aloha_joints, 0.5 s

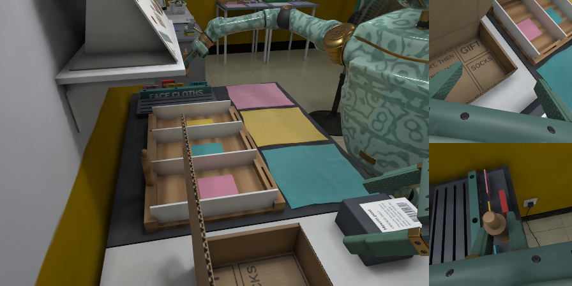R joints 65 100 -59 78 116 -40 0, 510 -720 141, 72 -19 -67, -26 -97 0, 21. L joints 72 40 -11 94 130 -130 21, 601 273 242, 35 -61 -71, -87 -50 1, 110. Torso joints 189. Base. Camera 885 407 522, -35 -75 -57, -91 42 -1
[1.263, 0.692, -0.191, 1.635, 2.265, -2.264, 0.370, 1.00, 1.130, 1.749, -1.036, 1.368, 2.032, -0.692, 0.006, 0.19, 0.189, 0.000, 0.000, 0.000]

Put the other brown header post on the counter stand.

[1.263, 0.692, -0.191, 1.635, 2.265, -2.264, 0.370, 1.00, 1.074, 1.720, -0.897, 1.548, 1.729, -0.759, 0.397, 0.00, 0.189, 0.000, 0.000, 0.000]
